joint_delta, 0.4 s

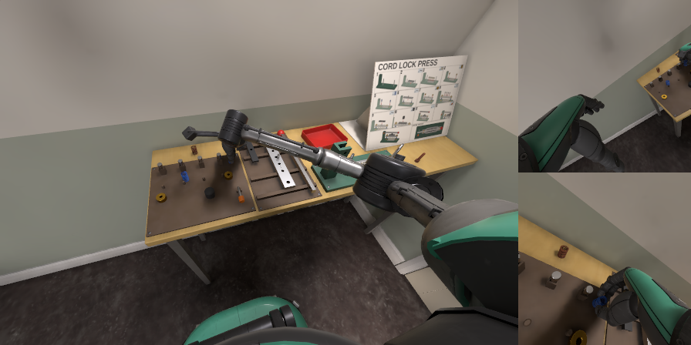R joints 61 30 -64 94 24 -82 68, 587 -93 29, 1 0 -100, 98 -21 1, 12, tips 15 32 125, 24 60 125, 7 58 126, -10 40 66, -22 39 59. L joints 94 101 -41 129 101 -91 32, 351 349 370, 0 0 -100, -100 0 0, 96, tips 15 12 123, 21 -106 124, 4 -106 125, -13 -107 122, -28 -104 102. Torso joints 222. Base. Head -18 42. Camera 143 -26 481, 60 -23 -77, -31 -95 5

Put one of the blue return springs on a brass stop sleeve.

R506503506509507489496488t500507498i499498499m499496498r500500497l501500497 B500500500
